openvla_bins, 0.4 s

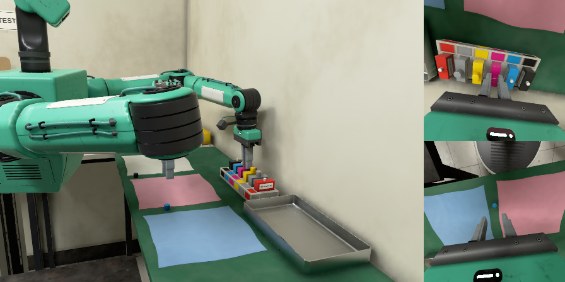R -118 82 942, -2 97 25, -34 -24 91, 34. L 115 75 1141, 4 97 25, -33 -23 92, 14. Base. Camera 428, 2 -97 -25

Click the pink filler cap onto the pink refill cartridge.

128 128 128 128 128 128 79 128 128 128 128 128 128 68 128 128 128
